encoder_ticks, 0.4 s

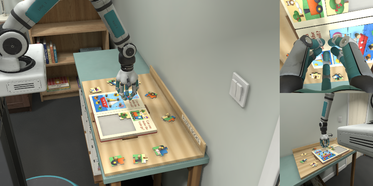R joints -7 41 113 -1 26 -109, 530 53 88, 0 -1 -100, -45 89 -1, 22, tips 0 -19 147, 18 -5 146, 11 15 146, -11 15 147, -18 -6 147. Torso joints 780. Base. Camera 228 -1215 911, 24 82 -53, 96 -27 1
1974,2514,3338,2040,2341,803,22,0,-19,147,18,-5,146,11,15,146,-11,15,147,-18,-6,147,780,0,0,2048

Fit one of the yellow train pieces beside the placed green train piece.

1854,2581,3192,2047,2418,916,22,0,-19,147,18,-5,146,11,15,146,-11,15,147,-18,-6,147,780,0,0,2048
